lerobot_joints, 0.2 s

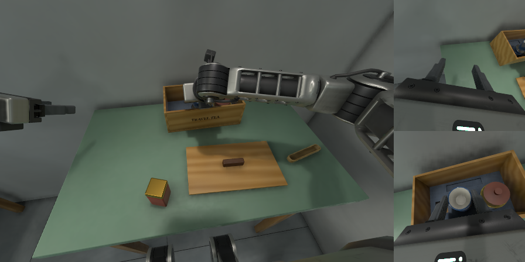R joints 75 31 -83 108 -146 81 78, 542 -83 96, 71 1 -71, 1 -100 -1, 55. L joints 77 87 -78 125 -110 43 25, 473 294 158, 71 -29 -65, -38 -93 0, 64. Torso joints 326. Base. Head -9 49. Camera 117 -12 416, 65 -10 -75, -15 -99 0
{"right_j1.pos": 75.0, "right_j2.pos": 31.4, "right_j3.pos": -83.2, "right_j4.pos": 108.5, "right_j5.pos": -146.3, "right_j6.pos": 81.4, "right_j7.pos": 77.5, "right_grip.pos": 50, "left_j1.pos": 76.8, "left_j2.pos": 86.5, "left_j3.pos": -77.8, "left_j4.pos": 125.1, "left_j5.pos": -109.7, "left_j6.pos": 42.6, "left_j7.pos": 24.7, "left_grip.pos": 58, "t1.pos": 325.5, "forward.pos": 0.0, "left.pos": 0.0, "turn_left.pos": 0.0, "pan.pos": -8.5, "tilt.pos": 48.8}

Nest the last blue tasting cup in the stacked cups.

{"right_j1.pos": 74.9, "right_j2.pos": 31.6, "right_j3.pos": -83.3, "right_j4.pos": 108.5, "right_j5.pos": -146.4, "right_j6.pos": 81.3, "right_j7.pos": 77.5, "right_grip.pos": 44, "left_j1.pos": 76.8, "left_j2.pos": 86.5, "left_j3.pos": -77.8, "left_j4.pos": 125.1, "left_j5.pos": -109.7, "left_j6.pos": 42.5, "left_j7.pos": 24.7, "left_grip.pos": 58, "t1.pos": 325.5, "forward.pos": -0.2, "left.pos": 0.0, "turn_left.pos": 0.0, "pan.pos": -8.5, "tilt.pos": 48.7}
